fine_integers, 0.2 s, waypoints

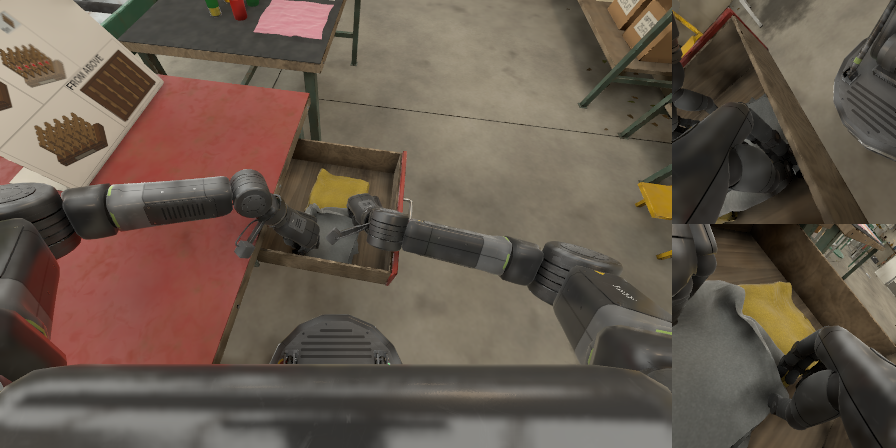R 437 -53 683, 9 2 -100, 97 24 9, 19, tips 15 31 124, 21 64 125, 4 65 125, -13 62 122, -28 64 110. L 349 91 699, 3 15 -99, 18 97 16, 0, tips 11 -43 124, 22 -48 125, 5 -53 125, -13 -47 122, -27 -48 109. Base. Head 0 57. Camera 104 0 1309, 46 0 -89, 0 -100 0
43663,-5271,68273,18968,24339,1113,1854,1516,3124,12395,2070,6443,12531,381,6513,12490,-1254,6152,12165,-2771,6378,10958,34890,9133,69895,2841,31024,2439,0,1125,-4268,12369,2162,-4849,12509,457,-5343,12486,-1286,-4687,12165,-2711,-4841,10934,0,0,0,12,10016

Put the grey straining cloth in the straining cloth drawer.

43650,-5315,68269,18972,24355,954,0,1905,6336,11003,1968,4647,11907,483,5414,12192,-1254,5852,12165,-2772,6116,10958,34889,9133,69897,2847,31074,2433,0,2208,-8425,9645,1785,-2410,11182,507,-3945,11810,-1282,-4666,12155,-2749,-4914,10933,8,-8,-12,38,10008
